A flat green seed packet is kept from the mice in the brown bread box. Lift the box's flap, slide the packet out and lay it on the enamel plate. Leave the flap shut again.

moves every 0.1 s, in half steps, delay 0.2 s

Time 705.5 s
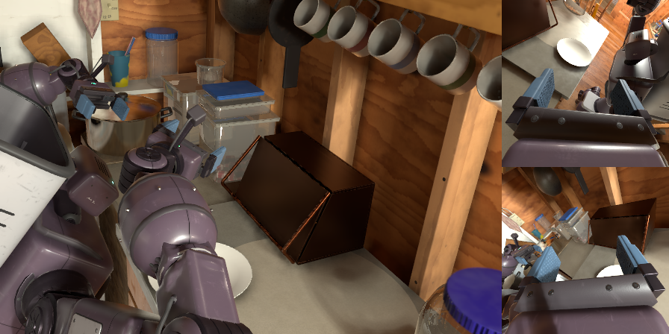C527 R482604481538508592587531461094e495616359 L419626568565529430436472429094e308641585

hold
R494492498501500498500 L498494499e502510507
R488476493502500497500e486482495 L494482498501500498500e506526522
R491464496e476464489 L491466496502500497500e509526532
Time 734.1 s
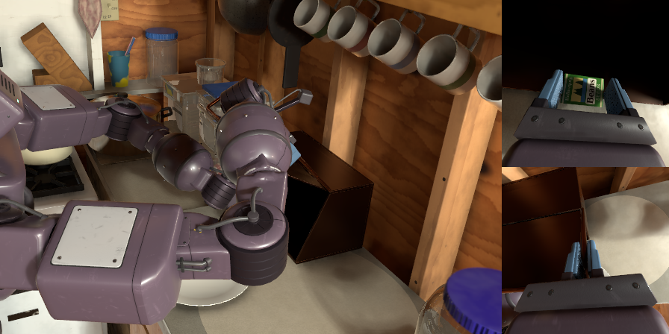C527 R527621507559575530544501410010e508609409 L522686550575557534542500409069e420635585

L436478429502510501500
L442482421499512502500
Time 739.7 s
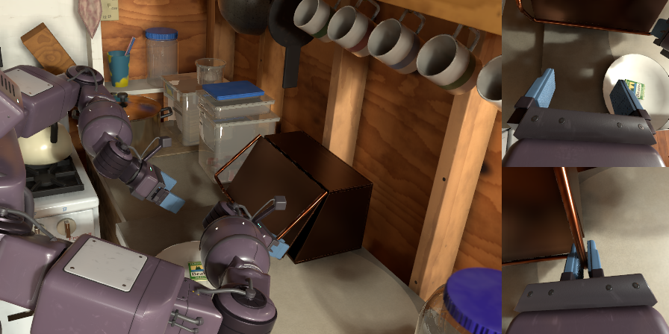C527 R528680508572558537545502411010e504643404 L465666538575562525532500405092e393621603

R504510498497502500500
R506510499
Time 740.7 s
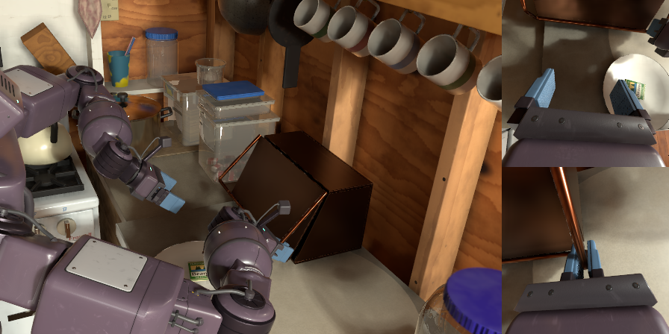C527 R530682509573558537545501411011e504644406 L465666538575562525532500405092e393621603

R503508500
R503508500498502499500
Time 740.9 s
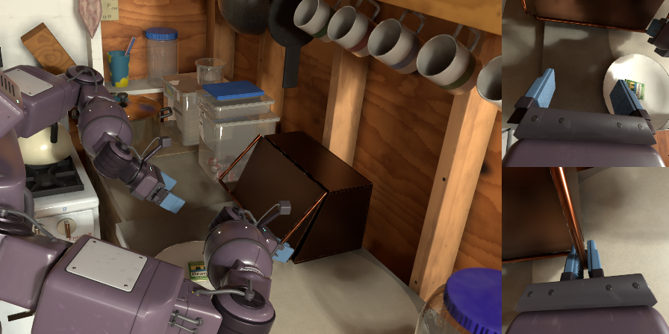C527 R531683509573558537545501411011e504644406 L465666538575561525532500405092e393621603

R503508500
R503508500
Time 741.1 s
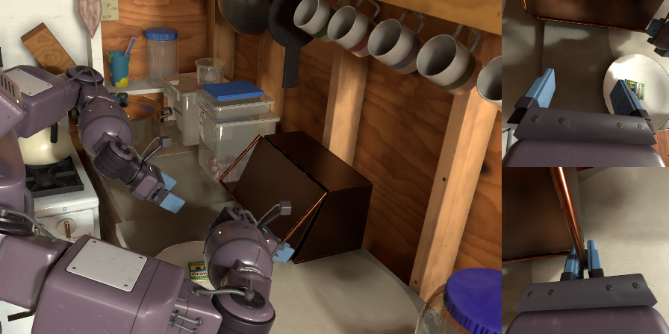C527 R531683510573557537545501411010e504644406 L465666538575561525532500405092e393621603

hold
hold
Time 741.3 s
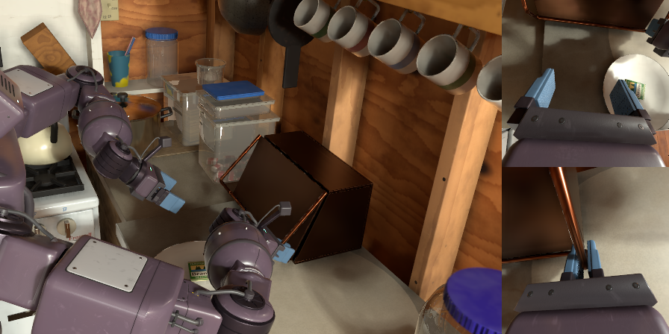C527 R531683510573557537545502411010e504645406 L465666538575561525532500405092e393621603

R501506498
hold
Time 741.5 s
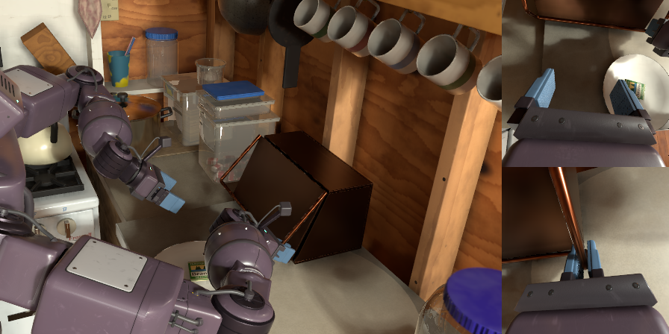C527 R531683510573557537545502411010e504645406 L465666538575561525532500405092e393621603

hold
R503508500
hold
R504508501
R506510499497500500500
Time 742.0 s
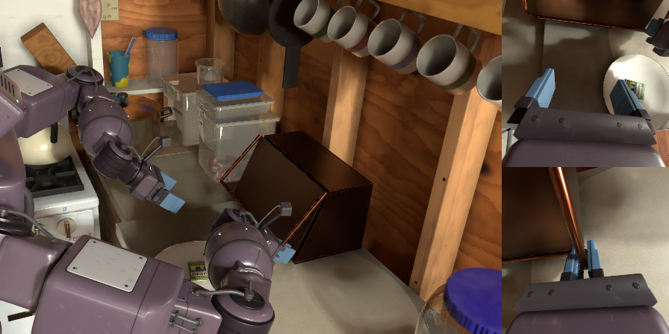C527 R532683510573557537545502410010e504645406 L465666538575561525532500405092e393621603

hold
R504508498
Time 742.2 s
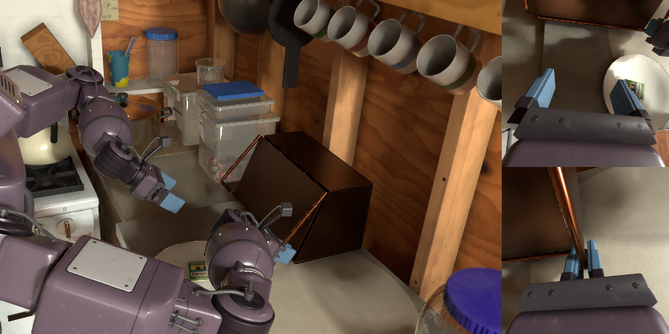C527 R532684510573557538545502411010e504645406 L465666538575561525532500405092e393621603

R504508501
R506508499
hold
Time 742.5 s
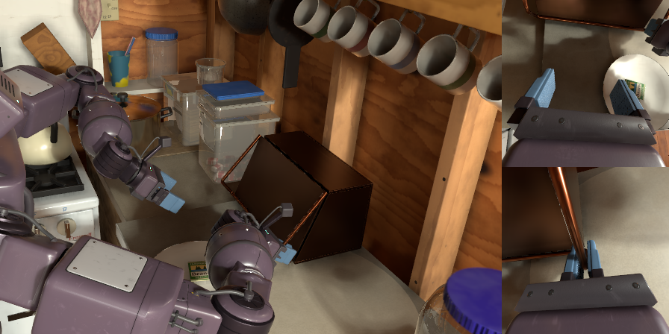C527 R532684510573557538545502411010e504645406 L465666538575561525532500405092e393621603

hold
R500506500497502500522
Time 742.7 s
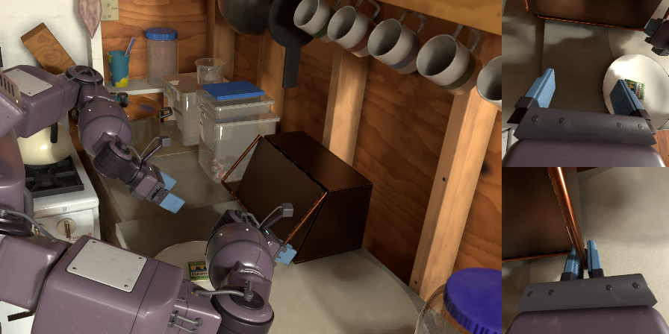C527 R532684510573557538545502411010e504645406 L465666538575561525532500405092e393621603

R497500500
R496498499
hold
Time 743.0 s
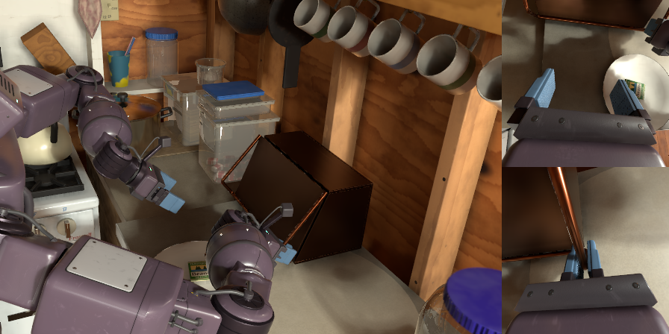C527 R532684510573557538545501411010e504645406 L465666538575562525532500405092e393621603

R497498500
R496496499500500500507
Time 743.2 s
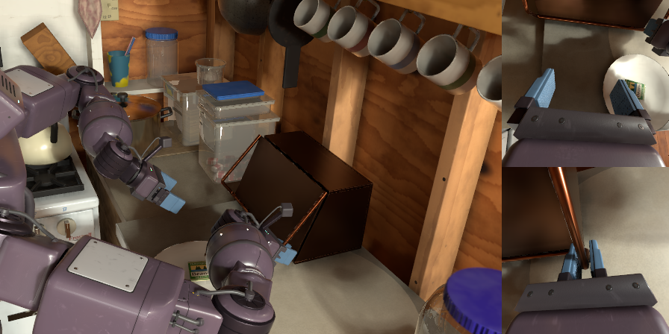C527 R532684510573557537545501411032e504645406 L465666538575561525532500405092e393621603

R486482495
R476464489500500500512
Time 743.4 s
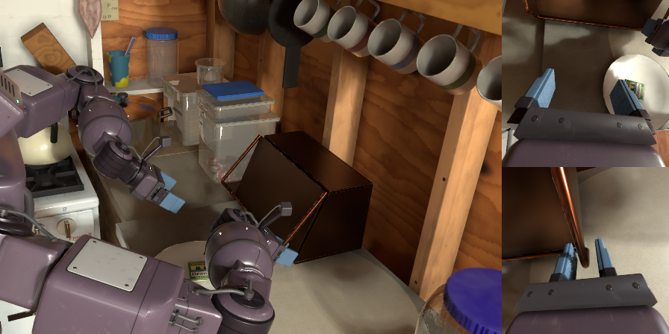C527 R531684510573557537545501410039e504645406 L465666538575561525532500405092e393621603

R463448482
R457440477500502500512
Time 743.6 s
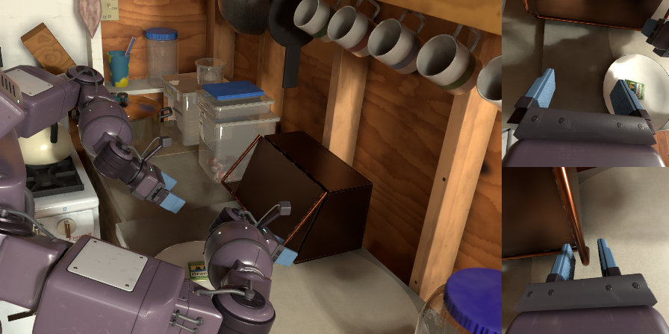C527 R530681509573557537545501411046e505643405 L465666538575562525532500405092e393621603

R455436476
R459438478500500500506
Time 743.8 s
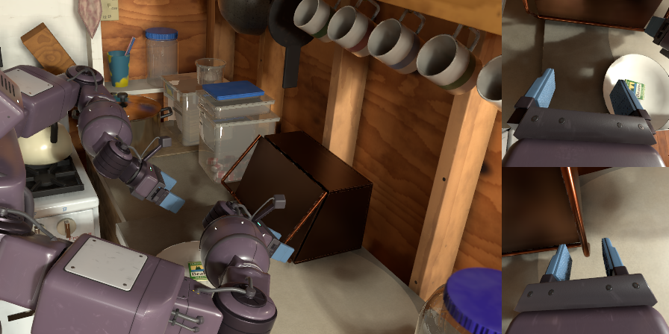C527 R524673506573557537544501410064e505640403 L465666538575561525532500405092e393621603

R465448483
R474464488
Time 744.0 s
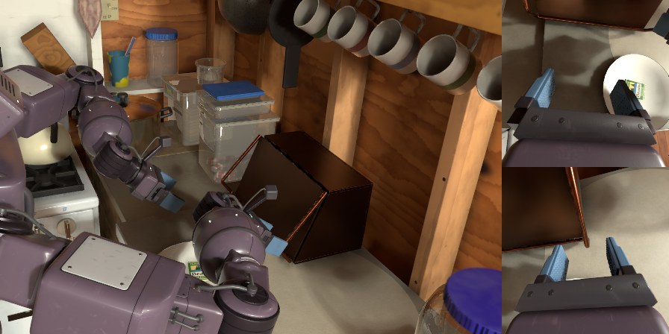C527 R520668504574557537544501410069e506637402 L465666538575561525532500405092e393621603

R485482493
hold
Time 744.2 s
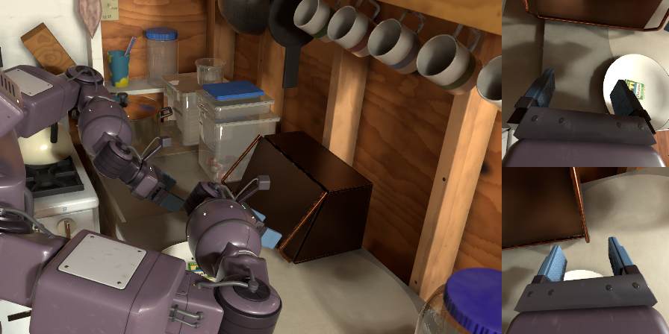C527 R516662502573557537545501411070e506635401 L465666538575561525532500405092e393621603

hold
hold
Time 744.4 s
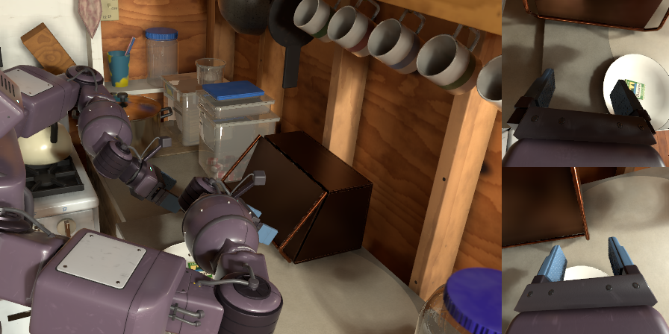C527 R515661502573557537544501410070e506635401 L465666538575561525532500405092e393621603

hold
hold
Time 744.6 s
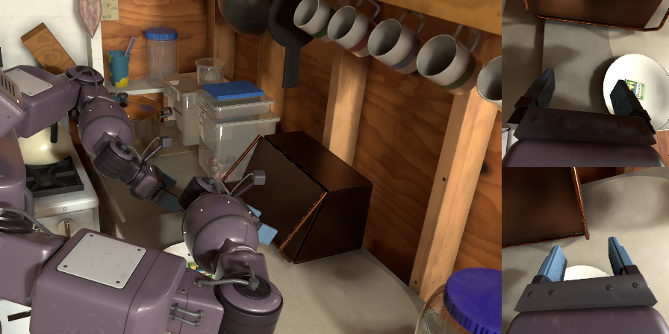C527 R516661502574557537544501410070e506635401 L465666538575562525532500405092e393621603

hold
hold
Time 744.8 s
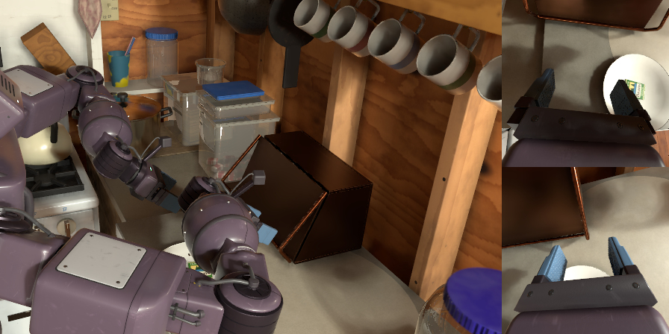C527 R516661502573557537544501410070e506635401 L465666538575561525532500405092e393621603

hold
hold
